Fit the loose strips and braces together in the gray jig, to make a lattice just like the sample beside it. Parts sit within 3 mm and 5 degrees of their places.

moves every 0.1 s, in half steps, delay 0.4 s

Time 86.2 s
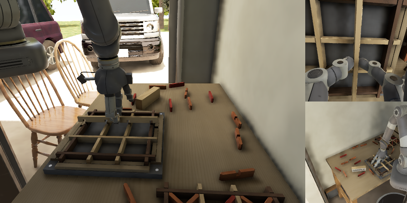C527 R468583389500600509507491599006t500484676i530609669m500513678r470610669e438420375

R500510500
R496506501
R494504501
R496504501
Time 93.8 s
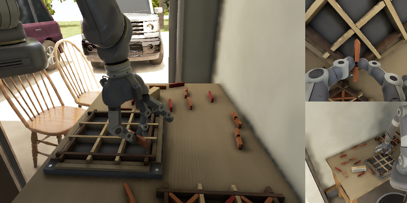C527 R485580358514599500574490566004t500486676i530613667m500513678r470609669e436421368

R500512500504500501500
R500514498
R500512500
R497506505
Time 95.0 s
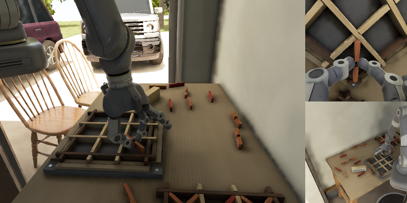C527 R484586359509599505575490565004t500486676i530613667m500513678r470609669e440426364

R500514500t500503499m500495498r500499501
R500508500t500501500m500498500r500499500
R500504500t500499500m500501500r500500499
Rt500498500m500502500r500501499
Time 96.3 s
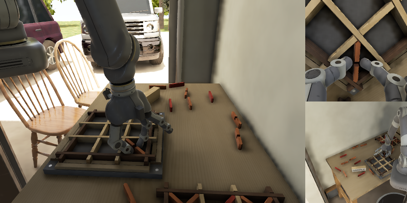C527 R484590358507599508575490565015t500480676i530618663m500518679r470615665e442430359

R497442427500516500500
R495468399498522500500
R494498387498524502500i500503497
R494520395498522502500i500503497
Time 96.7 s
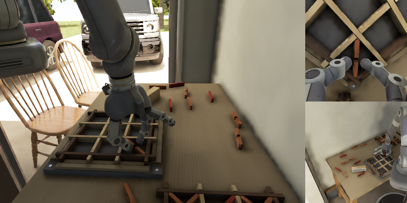C527 R484585357507599507576490565017t500479676i530619662m500519678r470623658e438427360

R495530419498516500500i500503497
R497532458498510500500
R499528488i500506495
R502514500i500506495
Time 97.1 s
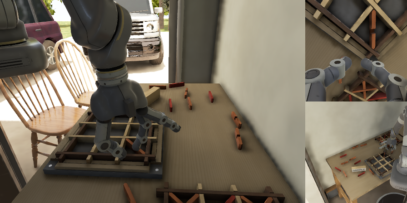C527 R483577337508600505585491553017t500479676i530617663m500519678r470624657e431424355

hold
Ri500505496
Ri500505496
R502506498t500501499i500505496m500499500
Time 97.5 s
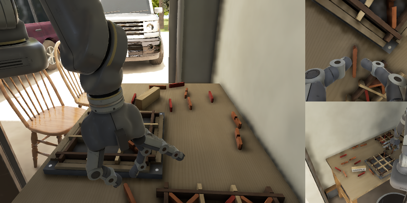C527 R482583325507600505589492545017t500479676i530615665m500519678r470624657e433431348

R504518491i500504496
R505528487i500503497
R504536491
R501536496500500498500
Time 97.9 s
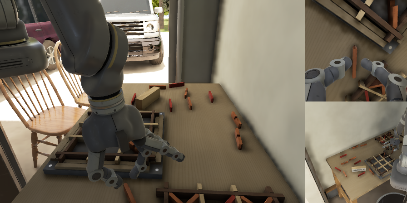C527 R483584325507600504589492545017t500479676i530620661m500519678r470624657e434431348

R500526500
R500514500t500504500m500496500
R500508502
Rm500496500
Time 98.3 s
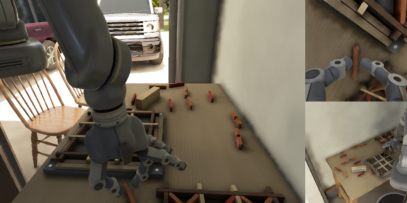C527 R484589323507600504589492545016t500480675i530624658m500519678r470624657e436435345

Rt500504500m500496500
Rt500504500m500496500
Rt500501500m500498499
Rt500502499i500494505m500495498r500496504
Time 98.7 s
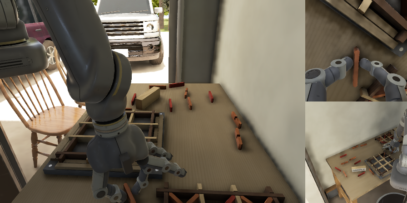C527 R484594323508600504589491545011t500482675i530625657m500516678r470624657e438438344

R500492500i500493506r500494505
R500472500t500504499i500493506m500493498r500493506
R499448506500506500500i500492506m500494498r500492506
R500422520500520500500i500492506r500492506
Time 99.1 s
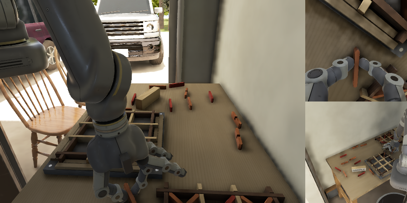C527 R484594323508600504589491545007t500484676i530625657m500515678r470624657e438438344

R502418538498536498500i500493505r500492506
R506452558496554499500i500494504r500493505
R508488568496566501500
R508500566496564501500
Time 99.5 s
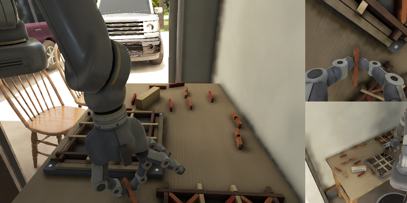C527 R484588324508600504590491544006t500484676i530617664m500514678r470617663e435434346

R507500562496560499500t500504498i500498501
R505498560496560499500
R506500558496558501500e526498576
R508502558497556503500e520500567
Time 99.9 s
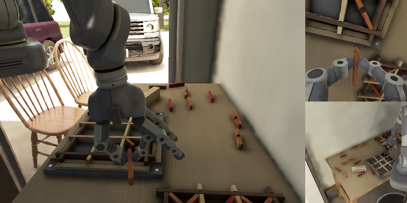C527 R485577333510600499599491513006t500484676i530609669m500514678r470609669e436423364

R506506558497558503500e524508573
R505510560497558503500
R506520548496544501500
R505528525498524500500
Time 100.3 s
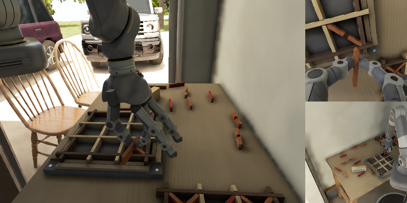C527 R486577348507599491592490461006t500484676i530607670m500514678r470608670e442421382

R500524508500510502500
R498510500
hold
hold
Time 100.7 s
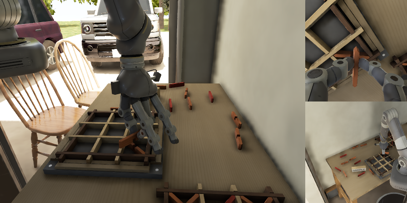C527 R487579360501599486569489428006t500484676i530607670m500514678r470608670e448424397

R500500500
R502506500
R500510502498500500500
R500512502
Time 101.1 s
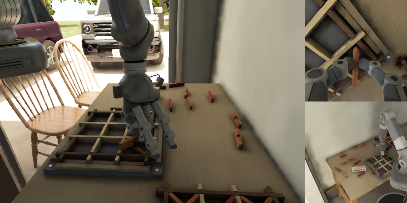C527 R487583361500599486566490425006t500484676i530607670m500514678r470608670e451427398

R500510500
R502506502
R505504505
R503502503503500495500
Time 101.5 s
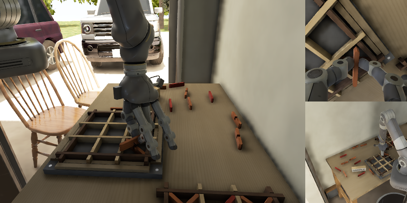C527 R488583361500599486566490425006t500484676i530607670m500514678r470608670e452428399

R500502500506500491500
R497502497508500490500
R497504497507500492500
R498504498
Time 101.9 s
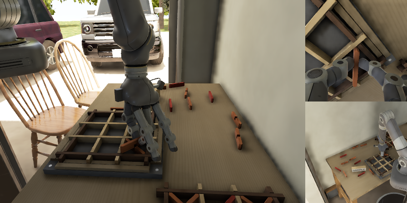C527 R488585362499599486566490425006t500484676i530607670m500514678r470608670e453429399

R498506498t500503499m500496498
R498506498t500501500m500499500
Rt500499500m500501500
Rt500498500m500502500
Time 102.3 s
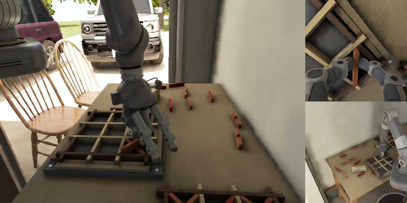C527 R488586362506599490565489425006t500484676i530607670m500514678r470608670e451427391

Rt500497500m500502500
hold
hold
Rt500498500
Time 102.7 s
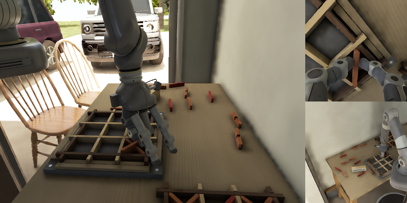C527 R488587361506599490565489425007t500484676i530607670m500514678r470608670e451428390

Rt500498500
Rt500497500
R500492502t500495501m500503500
R500472502t500494501
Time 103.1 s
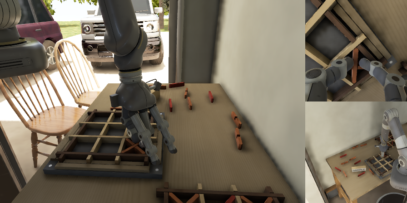C527 R488587361506599490565489425011t500483676i530607670m500516678r470608670e451428390

R508456519502496500500i500501499r500501499
R523452552500490500500t500498500i500508495r500507495
R540464583500486502500t500501500i500513491r500512491
R551484604500484502500t500501500i500513491r500513491
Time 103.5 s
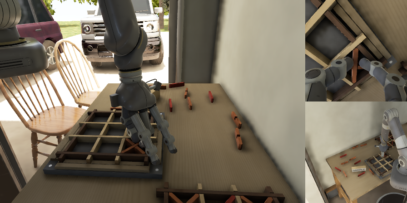C527 R488587361506599490565489425012t500482675i530607670m500517678r470608670e451427390

R554498611500482500500i500510492r500510492
R555500613500482500500r500506495
R555500613502482500500i500503497
R555500613502482500500i500502498
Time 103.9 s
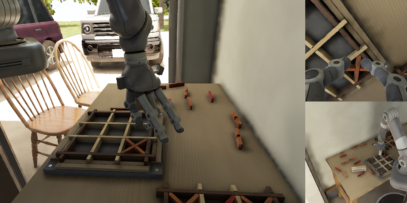C527 R493577372507599492570489429019t500477676i530614666m500519678r470614666e445422399

R554500611502482500500r500501499
R553500614502482500500
R555500613502480500500
R554500611502482500500
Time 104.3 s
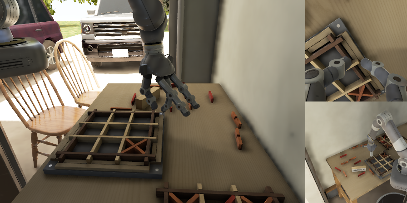C527 R505577397507599493579490439018t500478676i530623658m500519678r470623658e447425414

R554500611500482500500
R555500613500482500500
R553500614502482500500
R554500611502482500500
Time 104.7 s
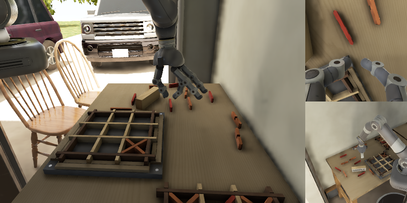C527 R517577423508600495587491451018t500478676i530624657m500519678r470624657e450431426

R551506606502482498500
R547520594502484498500
R533532571502488500500
R518536535502494500500
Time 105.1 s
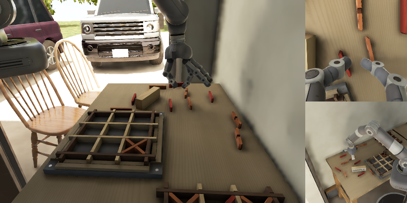C527 R529577448508600496593491464018t500478676i530624657m500519678r470624657e453440436

R506528509
hold
hold
R500500498
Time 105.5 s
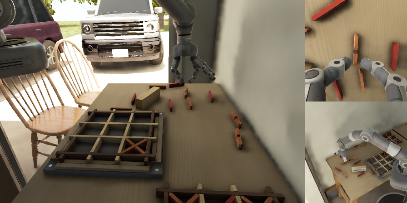C527 R539581469508600497597492475018t500478676i530624657m500519678r470624657e458454445

hold
hold
R498512490m500499500
R498526482t500501500
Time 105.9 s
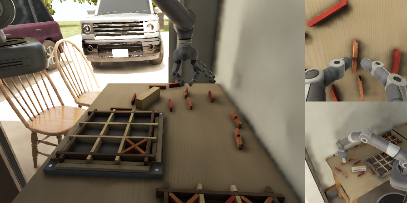C527 R540585470508600498597491476018t500478676i530624657m500519678r470624657e459457445

R499536486
R499538494
R498532498
R500518500t500504500m500495500
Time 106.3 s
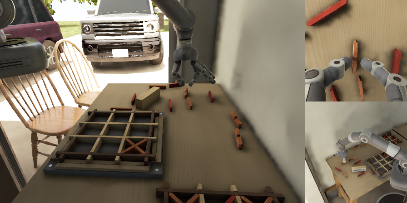C527 R540586469508600498597491476018t500478676i530624657m500519678r470624657e460457445

R500508500t500505500m500494500
R500504500t500505500m500494500
Rt500505500m500494500
Rt500505500m500494500
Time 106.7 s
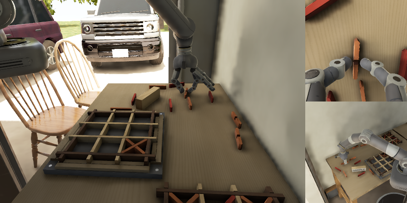C527 R539594467508600498597492476016t500479676i530624657m500519678r470624657e462461445

Rt500501499m500496498
Rt500503498i500494505m500494496r500494505
R500498500i500493506r500493506
R500480500t500505499i500492506m500493498r500492506
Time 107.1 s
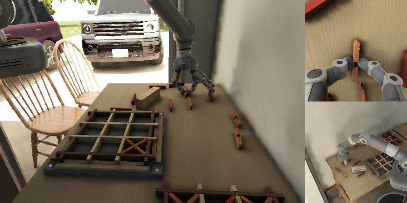C527 R539595467508600498597491476006t500484676i530624657m500513679r470624657e462462445

R498456498t500505499i500492506r500492506
R488428484500494500500i500492506r500492506
R474412465500486500500
R454436436498476500500i500495503r500495503
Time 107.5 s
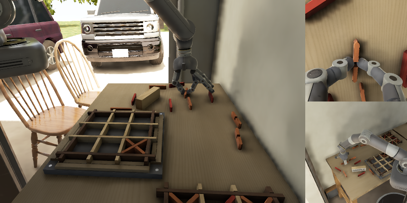C527 R539595467508600498597491476004t500484676i530620661m500512678r470620661e462462445

R436474411496466501500
R428496401494462501500
R426500399494462501500
R424500400496462501500
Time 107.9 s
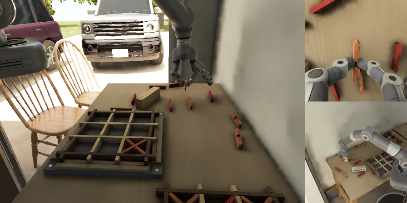C527 R537580464509600498598491481004t500484676i530611667m500512679r470611667e457449441

R426500399496460501500
R427500399496460501500
R426500399496462501500
R426500399496462501500
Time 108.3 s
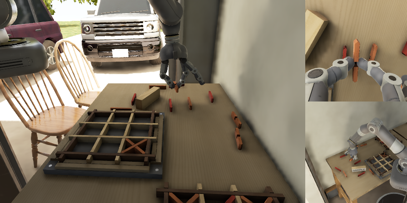C527 R521577443510599498599490509004t500484676i530608669m500512679r470608669e451434429

R428502401496464501500
R433508408496466499500
R443516422496470499500
R463524451498482500500
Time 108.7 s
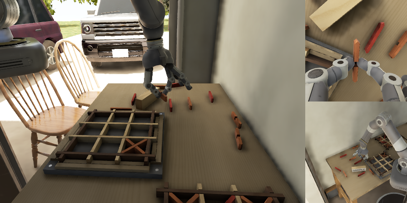C527 R505577420512599498591490539004t500484676i530608669m500512679r470608669e446424413

R483528479498492502500
R496520493
hold
hold
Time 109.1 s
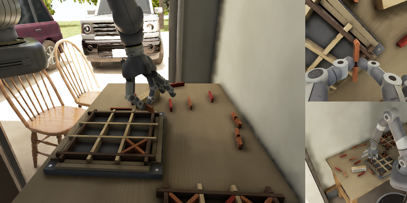C527 R490579400513599499577490563004t500484676i530608669m500512679r470608669e442419398

hold
R500504502502500500500
R500508502
R500512500
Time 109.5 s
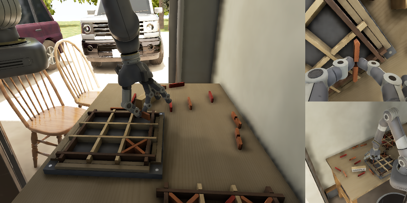C527 R488583397512599499575491566004t500484676i530608669m500512679r470608669e445422396

R500512500
R498506502
R495502505502498500500
R497504503505498503500
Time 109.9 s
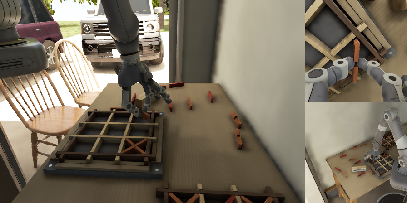C527 R487584397513599500575491565004t500484676i530608669m500512679r470608669e445422396

R500504498508500507500
R502504498510500508500
R502506498508500507500
R502508498505500503500
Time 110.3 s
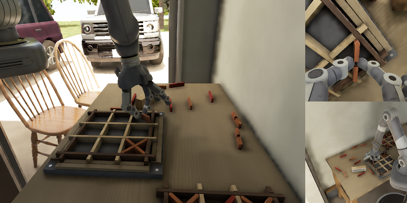C527 R487585398513599500575490566004t500484676i530608669m500512679r470608669e447423395

R502512500
R500516500
R500516500t500503499m500495498
R502510500t500501499m500498499
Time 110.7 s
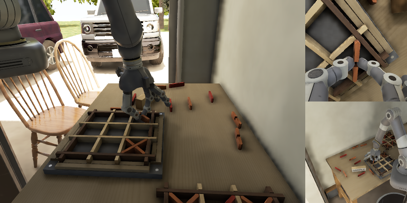C527 R487587398508600506575490565004t500485676i530608669m500512679r470608669e448425386

Rt500499500m500501500
Rt500498500m500502500
Rt500496500m500503500
Rt500495500m500504500
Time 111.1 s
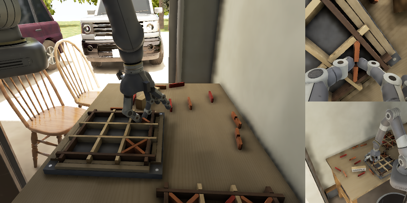C527 R487590398507599507575490565004t500484676i530608669m500512679r470608669e450428385

Ri500508495m500506500r500508495
Rt500498500i500511492r500511492
Ri500512492m500502499r500512491
R498496500i500509493m500501499r500509493
R498478500t500499500i500506495r500506495
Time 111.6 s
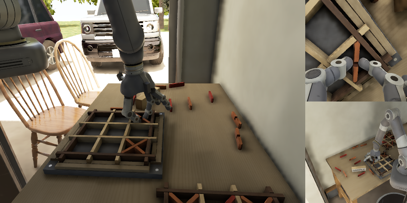C527 R488590397507599507575490565012t500480676i530608669m500516679r470608669e451428385

R505458505500504500500
R525440523500512500500i500505496r500502498
R546440545500520502500
R569464565498528502500i500503497
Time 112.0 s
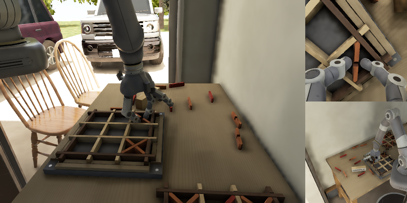C527 R487589398507599507575490565016t500479676i530622660m500519678r470622659e450428385

R584490576498534500500e530518565
R587500584500536500500e536530566
R587500582500536500500e535534570
R584500580500536500500
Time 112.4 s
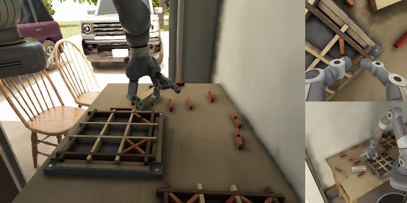C527 R495577404508600506582490556018t500478676i530625657m500519678r470624657e444421389

R587500582500536498500
R587500582500536498500
R582504579500534498500
R572516569500530498500
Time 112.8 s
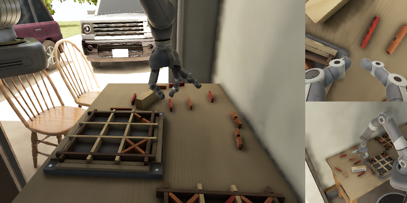C527 R514577422508600503595492531018t500478676i530625657m500519678r470624657e451427405

R558528553500524498500
R532532528500512498500
R510528508502504498500
R500514498
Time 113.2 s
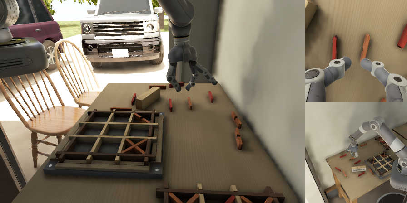C527 R531577438508600501599492507018t500478676i530625657m500519678r470624657e458438420

hold
hold
R500514492t500501499m500499500
R501528484
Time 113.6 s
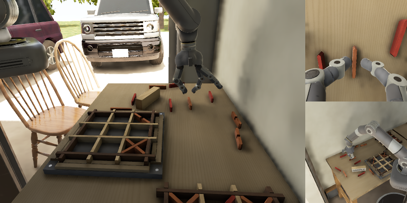C527 R539584446508600499600492495018t500478676i530625657m500519678r470624657e463448427

R501536485t500501500
R499538494
R498530498
R500518500t500504500m500496500
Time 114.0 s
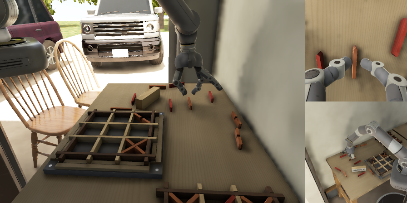C527 R539586444509600500599491495017t500479676i530625657m500519678r470624657e464449426

R500510500t500505500
Rt500505500m500495500
R500500500t500505500m500495500
Rt500502500m500499500
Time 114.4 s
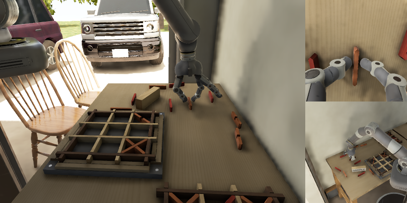C527 R539593443509600500599491495016t500479676i530625657m500518678r470624657e466453426

Rt500503499i500498502m500496498r500498502
Rt500503498i500493506m500495497r500495504
R500498500t500505498i500493506m500493497r500494505
R500482500i500492506m500494498r500493506
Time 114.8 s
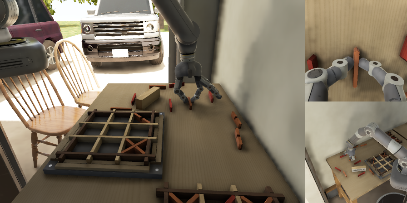C527 R539594443509600500599491495007t500484676i530625657m500514678r470624657e467454426

R498462498i500492506r500494505
R490434492498504500500i500492506r500493505
R477418480498512500500t500504499i500492505r500492505
R451436459498524500500r500492505
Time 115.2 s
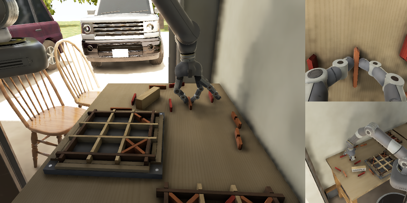C527 R539594443509600500599491495006t500484676i530619662m500514678r470620661e467454426

R427468436496534501500
R417490426494540501500i500498501
R414498424495542503500
R415502426497542503500
